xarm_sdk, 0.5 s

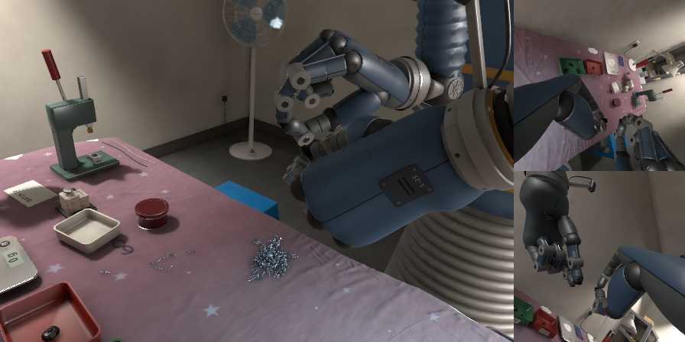R 665 -215 331, 69 -51 -51, 58 -3 82, 0, tips 30 58 176, 33 88 178, 11 72 104, -19 68 93. L 691 -132 304, -59 -74 -32, -73 33 59, 0, tips 27 -59 197, 30 -89 200, 11 -72 101, -19 -69 90. Camera 1108 131 530, -67 -59 -45, -67 74 3
right.set_servo_cartesian([664.6, -214.7, 330.9, 121.9, 15.9, 63.0])
right.set_gripper_position(0)
right.move_thumb(29.6, 58.0, 175.8)
right.move_index(33.2, 88.1, 178.4)
right.move_middle(11.1, 71.6, 103.7)
right.move_ring(-18.5, 67.7, 92.6)
left.set_servo_cartesian([690.8, -132.3, 303.7, 118.4, -47.5, -60.4])
left.set_gripper_position(0)
left.move_thumb(27.1, -58.6, 197.5)
left.move_index(29.9, -88.7, 200.3)
left.move_middle(11.0, -72.3, 100.7)
left.move_ring(-18.7, -69.3, 89.7)

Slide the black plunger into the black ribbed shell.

right.set_servo_cartesian([673.2, -181.6, 319.1, 122.4, 15.8, 63.2])
right.move_thumb(30.3, 60.9, 174.8)
right.move_index(33.7, 86.1, 177.2)
right.move_middle(11.1, 71.7, 103.7)
right.move_ring(-18.5, 66.9, 92.8)
left.set_servo_cartesian([691.2, -132.1, 303.5, 118.4, -47.4, -60.5])
left.move_thumb(30.4, -78.8, 191.2)
left.move_index(33.4, -67.3, 192.4)
left.move_middle(11.0, -72.4, 100.6)
left.move_ring(-18.6, -69.3, 89.6)
